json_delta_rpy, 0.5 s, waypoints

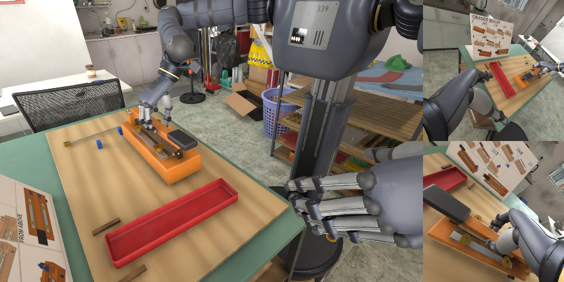R 528 -181 126, -1 0 -100, 100 -1 -1, 22, tips 15 28 124, 24 65 125, 7 65 125, -10 40 59, -21 40 54. L 517 297 255, -36 -74 -57, -93 31 18, 96, tips 15 12 123, 21 -106 124, 4 -106 125, -13 -107 122, -28 -104 102. Base. Camera 766 371 441, -51 -67 -54, -78 63 -3

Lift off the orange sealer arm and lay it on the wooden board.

{"right": {"position": {"x": 0.5, "y": 0.8, "z": 21.7}, "rotation": {"roll": 0.0, "pitch": -0.1, "yaw": 0.0}, "grip": 0.08, "thumb": {"thumb_x": 1.9, "thumb_y": 18.0, "thumb_z": -5.7}, "index": {"index_x": -1.2, "index_y": -8.6, "index_z": -2.5}, "middle": {"middle_x": -1.0, "middle_y": -9.7, "middle_z": -3.4}, "ring": {"ring_x": -0.5, "ring_y": 1.4, "ring_z": -2.5}, "little": {"little_x": 0.0, "little_y": 1.0, "little_z": -2.3}}, "left": {"position": {"x": -0.3, "y": 0.0, "z": 0.1}}}
